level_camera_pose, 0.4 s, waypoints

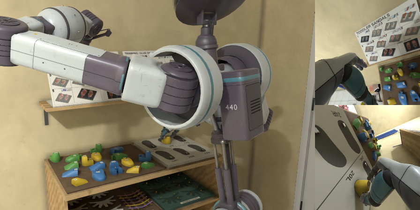R 64 623 1851, -28 83 49, -87 0 -49, 32, tips 21 21 153, 21 94 155, 9 55 82. L -348 168 1350, 0 100 0, 77 0 -64, 119, tips 22 14 152, 30 -130 154, 6 -130 154. Camera 688, 0 22 98, 100 0 0
R516656713472583549413500451032t500500500i500500500m500500500 L413542587500600500577500436119t500500500i500500500m500500500

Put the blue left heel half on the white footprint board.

R511646702463583542424500434055t500484500i500516500m500500509
